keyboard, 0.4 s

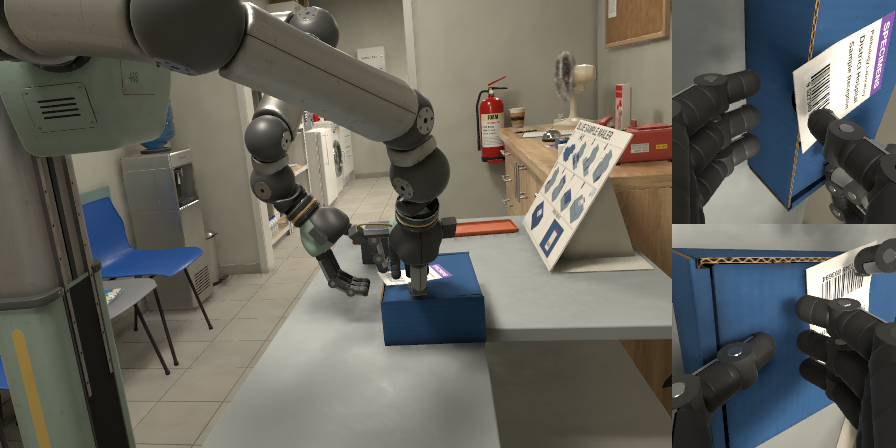R 91 298 863, -2 81 59, -3 -59 81, 13, tips 0 -15 144, 23 16 146, 0 16 146, -23 17 147. L 28 311 943, 65 76 -8, 75 -65 -10, 30, tips 0 25 145, 23 -23 147, 0 -23 147, -23 -23 147. Base. Camera 393, -2 22 97, 99 10 0

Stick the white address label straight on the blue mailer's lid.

R> f3 s1 z18 thumb 0 -3 -1 L> d14
